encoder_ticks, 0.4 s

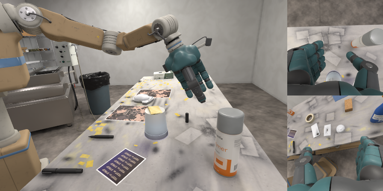R joints 32 34 81 67 -86 71, 649 -263 1159, 35 56 -75, 55 -77 -31, 156, tips 0 -96 181, 43 93 184, 14 93 184, -14 93 184, -43 93 184. L joints 16 67 75 -129 75 -55, 535 724 1156, 35 29 -89, 69 -73 3, 76, tips 0 53 181, 43 -49 184, 14 -49 184, -14 -49 184, -43 -49 184. Torso joints 736. Camera 916 263 1345, -82 47 -32, 52 85 -8
2415,2439,2968,2805,1070,2852,156,0,-96,181,43,93,184,14,93,184,-14,93,184,-43,93,184,2229,2811,2899,577,2903,1423,76,0,53,181,43,-49,184,14,-49,184,-14,-49,184,-43,-49,184,736

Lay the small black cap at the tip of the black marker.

2414,2439,2970,2804,1070,2853,156,0,-96,181,43,93,184,14,93,184,-14,93,184,-43,93,184,2072,2852,2905,636,2822,1496,76,0,52,181,43,-49,184,14,-49,184,-14,-49,184,-43,-49,184,736
